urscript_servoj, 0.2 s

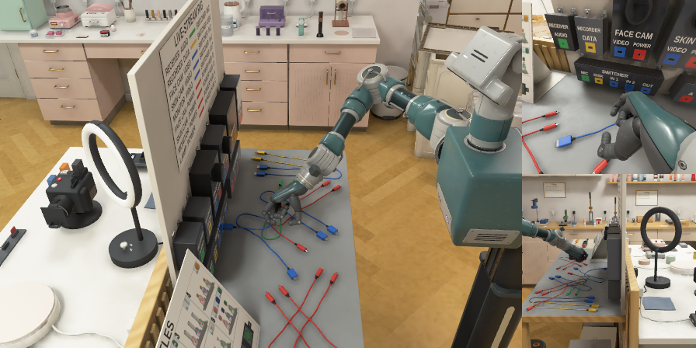R joints 91 65 -117 124 -146 32 -76, 490 -108 89, 2 54 -84, 100 -5 -1, 20, tips 17 23 106, 17 72 108, 6 44 74, -10 40 66, -22 39 59. Torso joints 734. Base. Camera 433 865 972, 9 -81 -58, -100 -9 -3
servoj([1.5921, 1.1387, -2.0379, 2.1576, -2.5475, 0.5530, -1.3318])
rq_move(202)
set_thumb([0.017, 0.023, 0.106])
set_index([0.017, 0.072, 0.108])
set_middle([0.006, 0.044, 0.074])
set_ring([-0.010, 0.040, 0.066])
set_little([-0.022, 0.039, 0.059])
set_torso([0.734])
set_base([0.000, 0.000, 0.0000])

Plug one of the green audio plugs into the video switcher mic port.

servoj([1.5260, 1.1490, -1.9638, 2.1952, -2.6565, 0.7286, -1.1523])
rq_move(219)
set_thumb([0.018, 0.028, 0.107])
set_index([0.018, 0.067, 0.108])
set_middle([0.007, 0.043, 0.073])
set_ring([-0.010, 0.040, 0.065])
set_base([0.000, 0.000, 0.0003])
